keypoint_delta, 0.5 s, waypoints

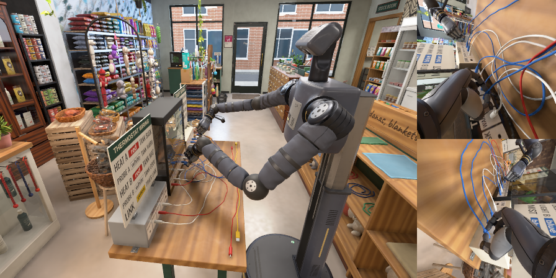R -71 586 1357, -61 79 3, -6 -1 -100, 1, tips 18 35 106, 18 57 108, 7 45 62, -10 43 55, -22 42 51. L -117 587 964, -61 79 3, -12 -6 -99, 1, tips 18 -35 107, 19 -57 108, 7 -46 62, -10 -44 55, -22 -42 51. Base. Camera 1526, 0 41 91, 100 0 0

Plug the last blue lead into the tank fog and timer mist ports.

R487512501503502494505502503t501510495i502491495m500500499r500500500l501500500 L489512503503500501502500492t501490494i502510493m500500500r500500500l500500500 B500500500
